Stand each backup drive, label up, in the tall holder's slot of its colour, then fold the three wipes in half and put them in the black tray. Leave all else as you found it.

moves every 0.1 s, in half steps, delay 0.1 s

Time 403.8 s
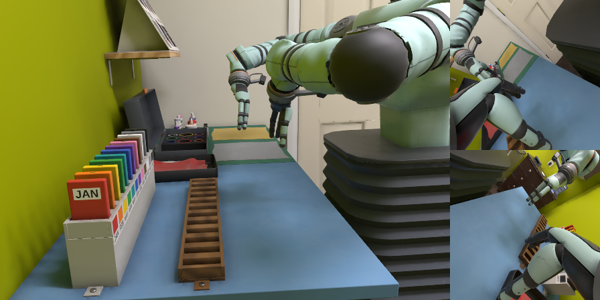C514 R509547513488599499504499400081t512490603i518589604m504590606e551494596 L528547457491600500501500400081t513511603i518412605m503410605e541502363

R523492498 L517494472500500496500
R518494496501500497500 L514494478500500496500
R515494495 L511494481
R508496498
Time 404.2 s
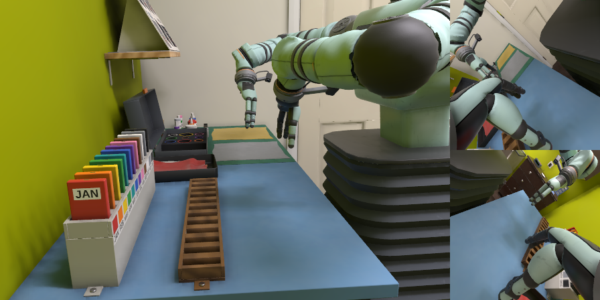C514 R513546513490600500504500400081t512490603i518589604m504590606e553493597 L531546451494600500501500400081t513511603i518412605m503410605e546500357

L503498496
R503498501499500498500
L503498501
hold
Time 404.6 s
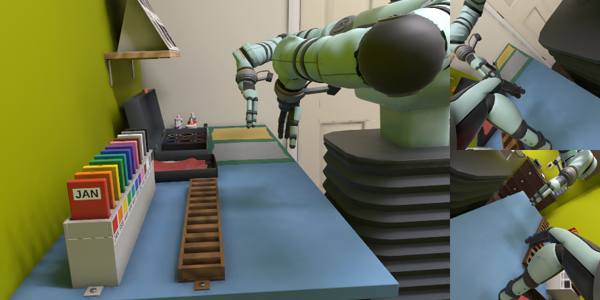C514 R514546513491600499504500400081t512490603i518589604m504590606e553493597 L531546450495600500501500400081t513511603i518412605m503410605e548500356

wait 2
L502498499
R500498500
hold
R502498499
hold
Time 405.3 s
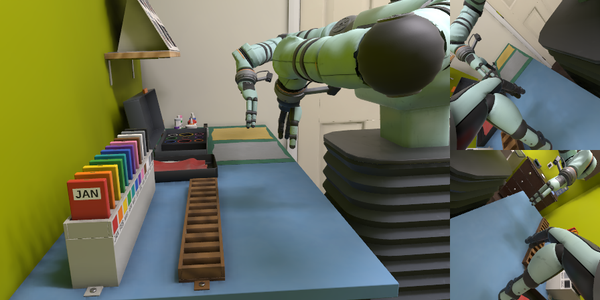C514 R514546513491600499504500400081t512490603i518589604m504590606e553493597 L531546450495600500501500400081t513511603i518412605m503410605e547500356

L502498499
hold
hold
hold
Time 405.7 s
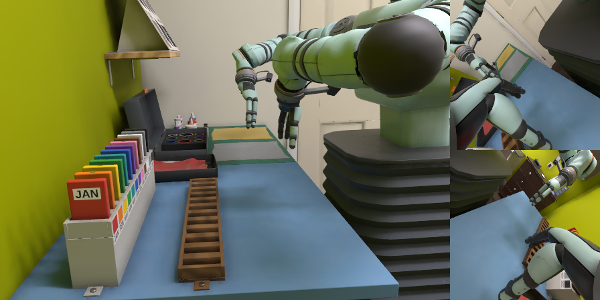C514 R514546513491600499504500400081t512490603i518589604m504590606e553493597 L531546450495600500501500400081t513511603i518412605m503410605e548500356

hold
hold
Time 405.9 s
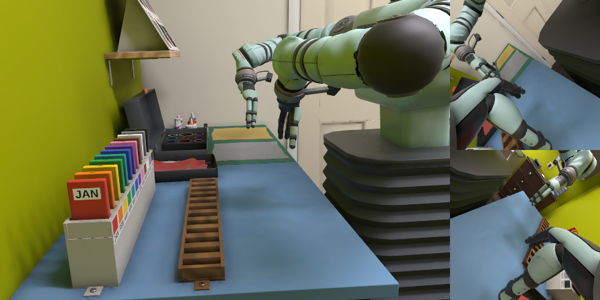C514 R514546513491600499504500400081t512490603i518589604m504590606e553493597 L531546450495600500501500400081t513511603i518412605m503410605e548500356

hold
hold
hold
hold
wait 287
done
